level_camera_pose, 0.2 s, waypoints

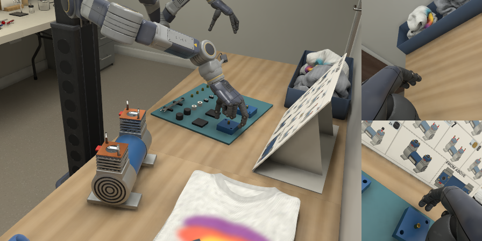R 189 580 1064, 0 100 0, 83 0 -56, 73, tips 15 3 125, 24 91 125, 6 91 125, -10 40 67, -21 39 60. L 218 451 1700, 0 100 0, -99 0 14, 96, tips 15 12 123, 21 -106 124, 4 -106 125, -13 -107 122, -28 -104 102. Base. Camera 1425, 2 49 87, 100 -5 0
R547645516500600500583500444073t500500500i500500500m500500500r500500500l500500500 L555613675500600500401500514096t500500500i500500500m500500500r500500500l500500500 B500500500

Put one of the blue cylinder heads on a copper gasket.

R547649516500600500583500444074l500501500 L554613675
